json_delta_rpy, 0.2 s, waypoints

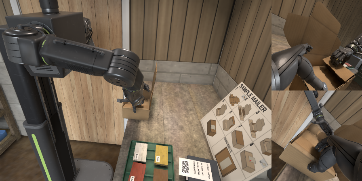R 385 107 890, 1 20 -98, 5 98 20, 47, tips 13 9 104, 18 69 105, 3 69 106, -11 70 102, -23 72 92. L 373 272 908, -7 -95 -31, -97 14 -22, 81, tips 13 31 89, 18 -110 90, 4 -111 91, -10 -111 88, -26 -107 67. Base. Camera 465 -686 1440, -9 87 -48, 99 11 2

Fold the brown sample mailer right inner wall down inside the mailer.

{"right": {"position": {"x": 3.7, "y": 2.4, "z": -18.0}, "rotation": {"roll": -10.4, "pitch": -0.8, "yaw": 0.6}, "grip": 0.57, "thumb": {"thumb_x": 0.0, "thumb_y": 2.0, "thumb_z": 1.0}, "index": {"index_x": 0.6, "index_y": 0.1, "index_z": -0.1}, "middle": {"middle_x": 0.0, "middle_y": -0.4, "middle_z": 0.3}, "ring": {"ring_x": 1.0, "ring_y": 0.9, "ring_z": 0.1}, "little": {"little_x": 0.0, "little_y": 1.0, "little_z": 0.4}}, "left": {"position": {"x": -0.3, "y": 0.1, "z": -4.4}, "rotation": {"roll": -0.7, "pitch": -0.2, "yaw": -0.3}, "thumb": {"thumb_x": -13.2, "thumb_y": -2.1, "thumb_z": -0.6}, "index": {"index_x": 0.0, "index_y": -0.1, "index_z": -0.1}, "middle": {"middle_x": 0.5, "middle_y": -0.1, "middle_z": -0.6}, "ring": {"ring_x": 0.0, "ring_y": 0.2, "ring_z": 0.2}, "little": {"little_x": -2.0, "little_y": 0.0, "little_z": -2.0}}, "base": {"forward": 0.0, "left": 0.2, "turn_left": 0.0}}
